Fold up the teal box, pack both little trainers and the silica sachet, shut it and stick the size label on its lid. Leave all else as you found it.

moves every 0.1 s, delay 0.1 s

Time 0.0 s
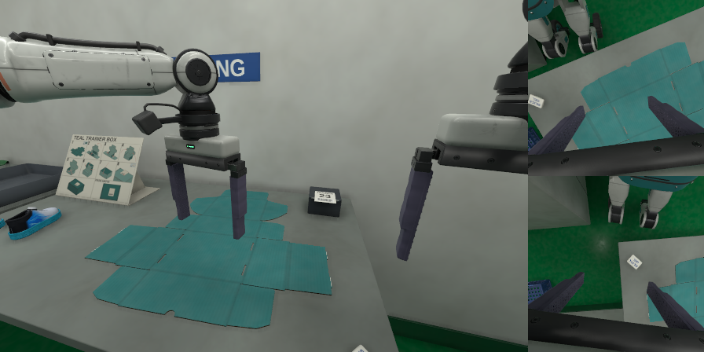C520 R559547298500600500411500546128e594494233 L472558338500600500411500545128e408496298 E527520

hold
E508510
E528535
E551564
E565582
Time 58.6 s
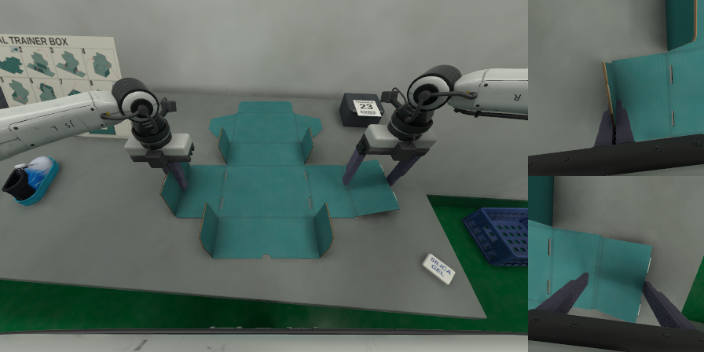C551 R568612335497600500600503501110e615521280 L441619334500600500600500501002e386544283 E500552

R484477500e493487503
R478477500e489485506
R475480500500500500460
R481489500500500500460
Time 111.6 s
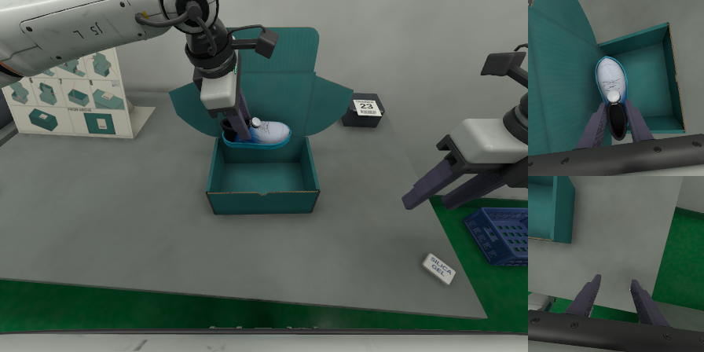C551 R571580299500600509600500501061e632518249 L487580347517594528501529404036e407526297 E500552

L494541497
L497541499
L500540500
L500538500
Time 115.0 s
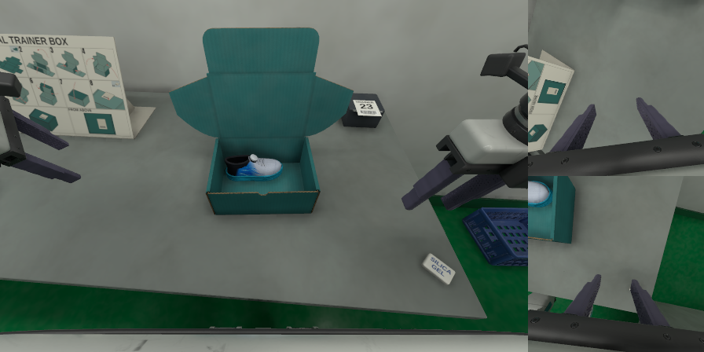C551 R571580299500600509600500501061e632518249 L384587328496594534555530422082e361534236 E500552

L437499489500489501500
L437499489500489501500
L437500489500489501503
L437500489500489501500
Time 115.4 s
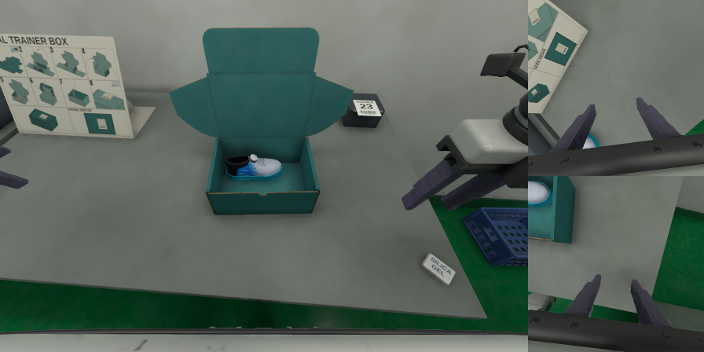C551 R571580299500600509600500501061e632518249 L356587323490594532567530432082e361534227 E500552

L437500489500489502500
L437500489500489502500
L437500489500489501500
L437499490500489501500
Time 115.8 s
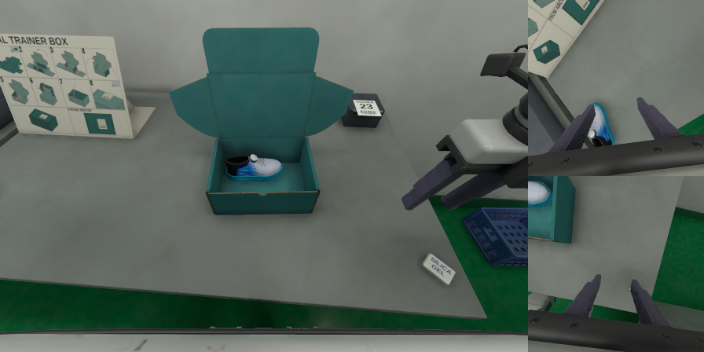C551 R571580299500600509600500501061e632518249 L328587318484594530577531444085e361534226 E500552

L438499490500489502500
L443500491500490502500
Re500501500 L448500492501490502500e504495529
L461499494501493502500
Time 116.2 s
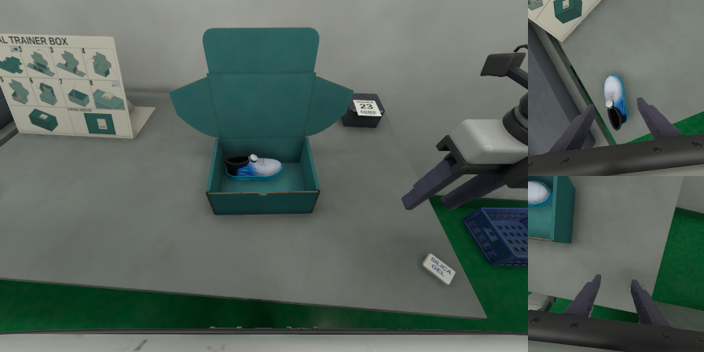C551 R571580299500600509600500501061e632519249 L299587312479594527586531459085e362533239 E500552

L480497498500496502500
hold
L500499502500500501500
hold
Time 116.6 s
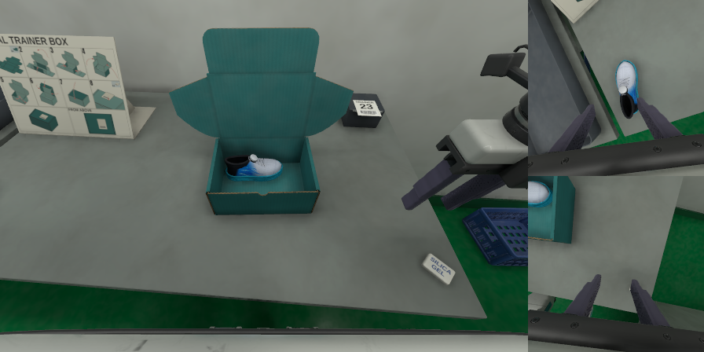C551 R571580299500600509600500501061e632519249 L292587311476594526587532463085e363532244 E500552

L500500500
L500509501
L501527502500501500500
L501541503
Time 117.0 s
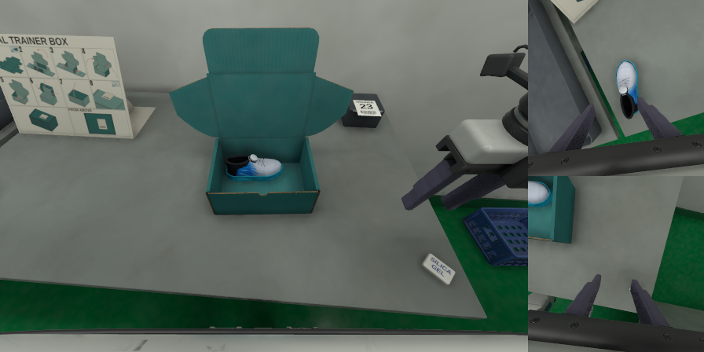C551 R571580299500600509600500501061e632519249 L291590311476594526587533463085e363534243 E500552

L501544502
L501538501500500501494
L500528500
L500517500
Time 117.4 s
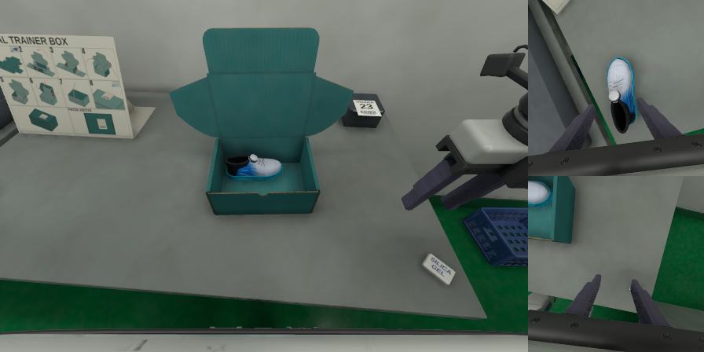C551 R571580299500600509600500501061e632519249 L292606312476594526587533462085e363537243 E500552

L500507500500500499494
hold
L500500500500501500494
hold
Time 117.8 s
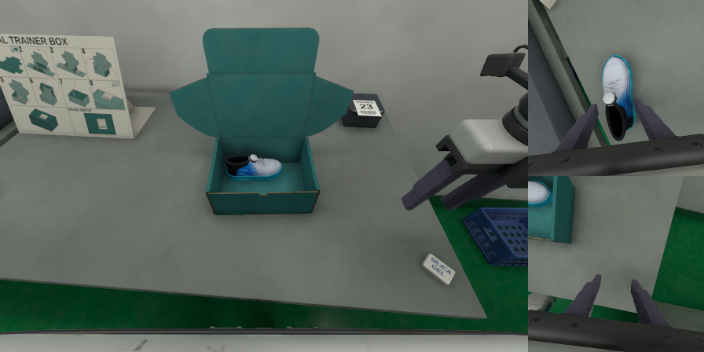C551 R571580299500600509600500501061e632519249 L292610312476594526587533462067e363538244 E500552

L500500499500500500494
hold
L500500500500500500494
hold
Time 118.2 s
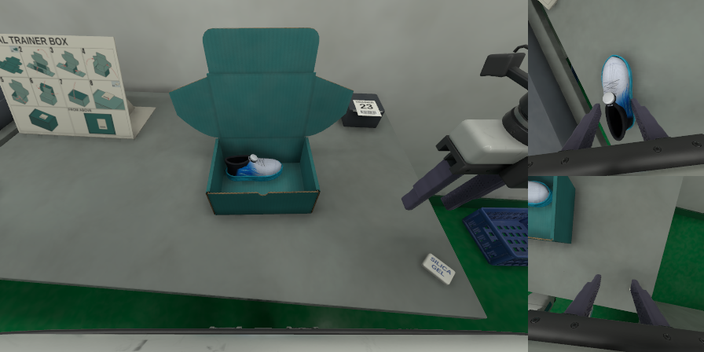C551 R571580299500600509600500501061e632519249 L292610312476594526586533462061e363538244 E500552

L500500500500500500494
hold
L500500500500500500494
hold
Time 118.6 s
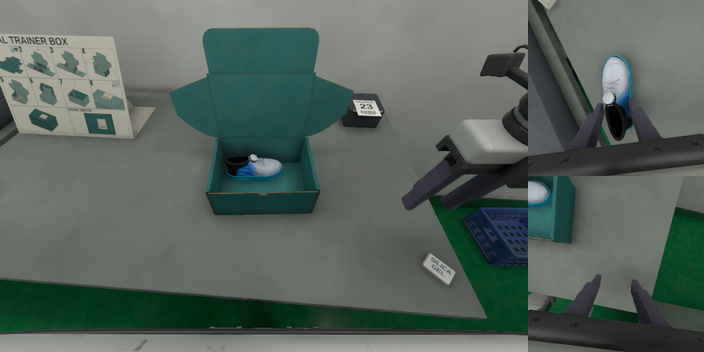C551 R571580299500600509600500501061e632519249 L292610312476594526586533462049e363538244 E500552

L500500500500500500494
hold
L498502501500500500494
hold
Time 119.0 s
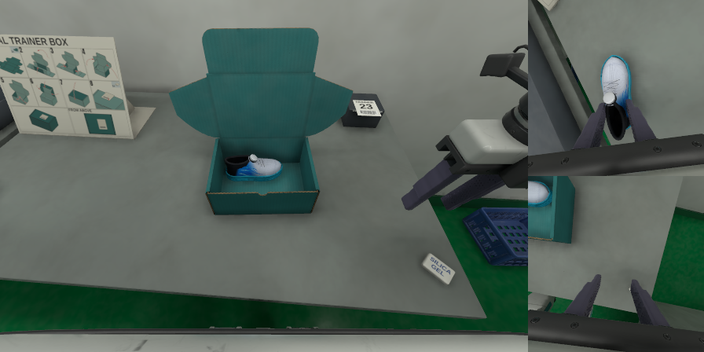C551 R571580299500600509600500501061e632519249 L292610312476594526586532462040e363538244 E500552

L499503501500500501494
hold
L499503500
hold
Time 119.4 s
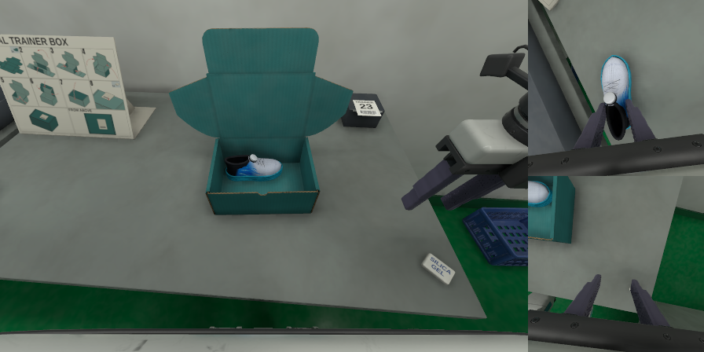C551 R571580299500600509600500501061e632519249 L292609312476594526587532462039e363538244 E500552

hold
L502487501
L508471502
L523461505501500500494
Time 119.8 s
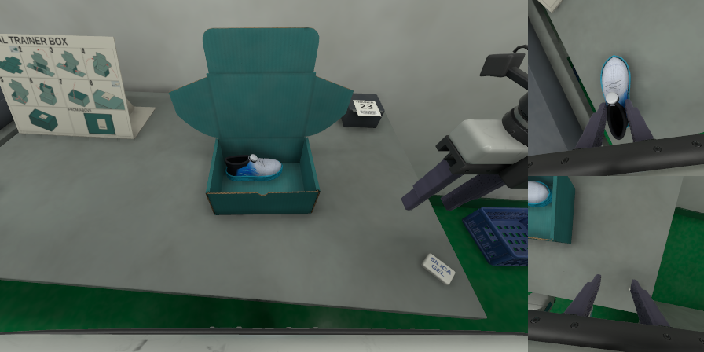C551 R571580299500600509600500501061e632519249 L293606312476594525586533462036e363537243 E500552

L539459508
L548461509500501500494
L553466508499503499500
L558476507499506498500
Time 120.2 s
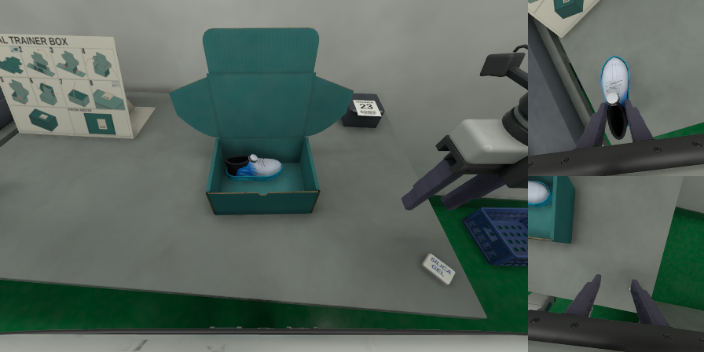C551 R571580299500600509600500501061e632519249 L310589315476593526586533461035e361534232 E500552

L562485506498508497500
L565492505498511496500
L567495505498513496500
L567497504497513496500
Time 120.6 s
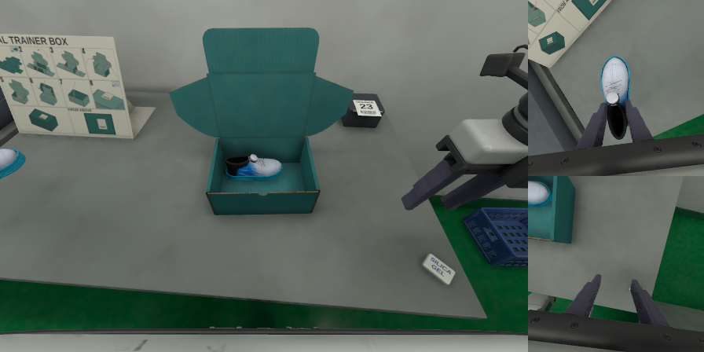C551 R571580299500600509600500501061e632519249 L337582318482595527581530449035e361534227 E500552

L568497504497512496500
L568497504497513496500
L568497504498513496500
L568497504497513496500
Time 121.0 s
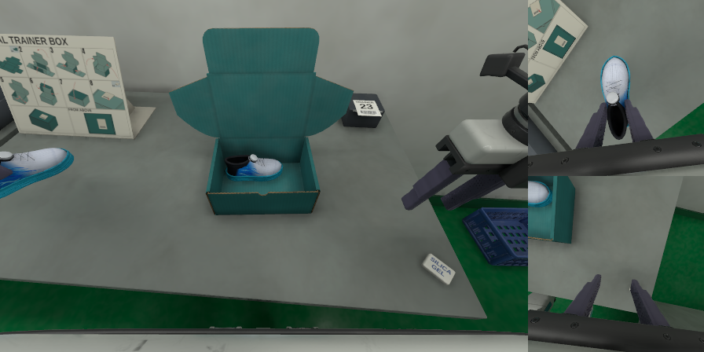C551 R571580299500600509600500501061e632519249 L365581320491596526571525434035e361534229 E500552

L568497503497513496500
Re500501500 L567497504497513496500e504495528
L566497504497513497500
L566496505497512497500
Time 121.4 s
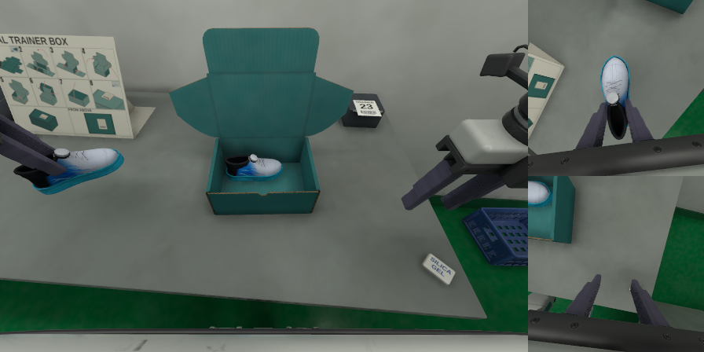C551 R571580299500600509600500501061e632519249 L395579322500597523558518421035e362533239 E500552

L566499504496512497500
L565499504497513498500
L565500505497513498500e520494544
L565500505497512498500e525492545
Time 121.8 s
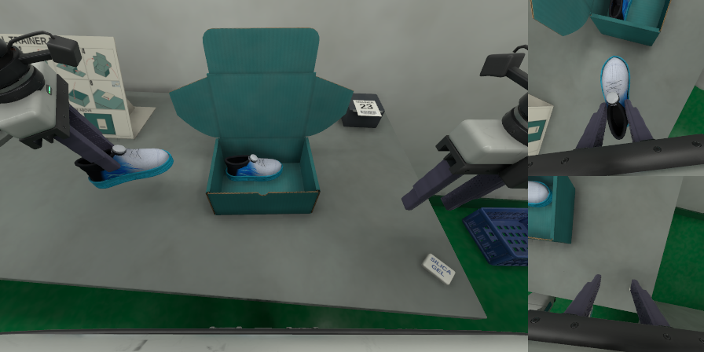C551 R571580299500600509600500501061e632519249 L423579323506598517542513410035e367531257 E500552

L565500505497512498500e530493545
L565500505497512498500e533495543
L564499505497512498500
L564500505497512499500
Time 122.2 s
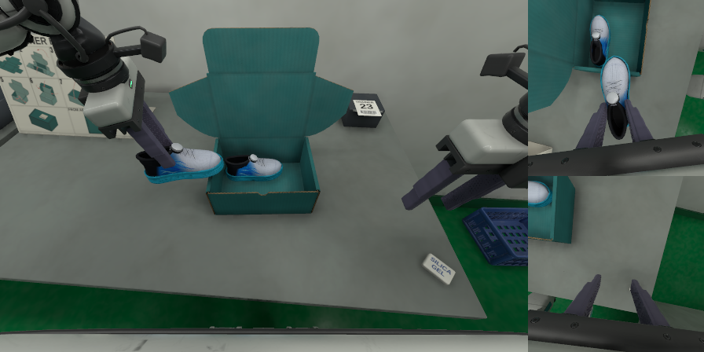C551 R571580299500600509600500501061e632519249 L452579326511599510525507404035e380528277 E500552

L565500505497513499500
L565500505497513499500
L560499504497511498500
L536500502498507499500
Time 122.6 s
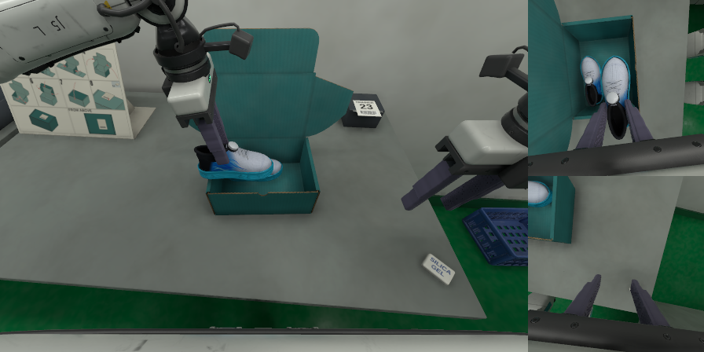C551 R571580299500600509600500501061e632519249 L483579328513599501505500400035e407527297 E500552

L512500501500502499500
hold
hold
L499506501500495500500
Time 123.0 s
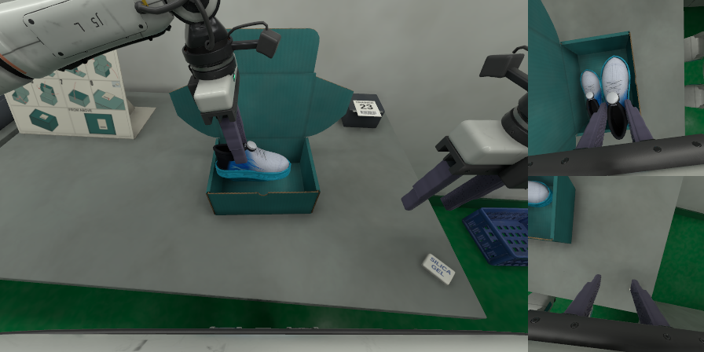C551 R571580299500600509600500501061e632519249 L486579329514599501503500400035e410527298 E500552

L498514501500490500500
L498524500500492499500
L499531500
L500535500
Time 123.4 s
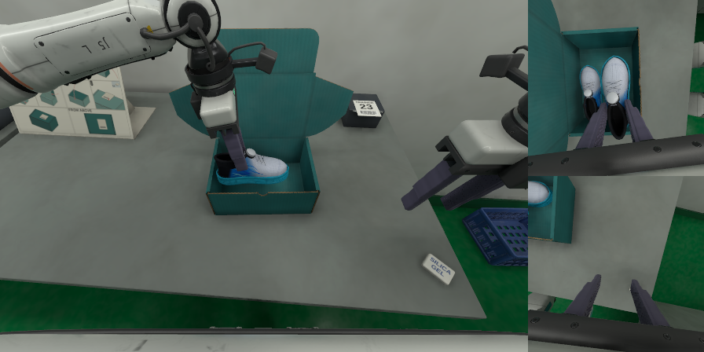C551 R571580299500600509600500501061e632519249 L486589329514599502513500401035e408532298 E500552

L500535500e499513500
L500534500
L500530500500500500500
L500523500
